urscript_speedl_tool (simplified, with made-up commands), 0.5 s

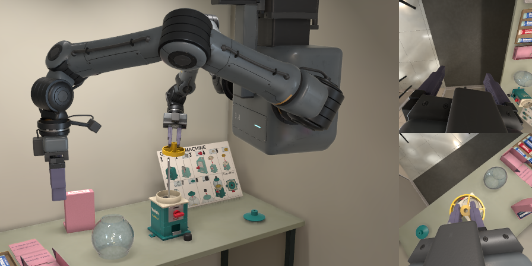R -96 491 1907, -1 81 -59, -100 -6 -7, 23. L -312 371 1039, 0 100 0, -31 0 95, 94. Base. Camera 864, 0 23 97, 100 -1 0

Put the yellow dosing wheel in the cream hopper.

right: speedl(in_tool([0.023, 0.039, 0.029, -0.04, 0.11, 0.22]), a=5)
right: rq_move(254)
left: speedl(in_tool([0.000, 0.000, 0.000, 0.00, 0.00, 0.00]), a=5)
left: rq_move(0)
set_base([0.000, 0.000, 0.000])
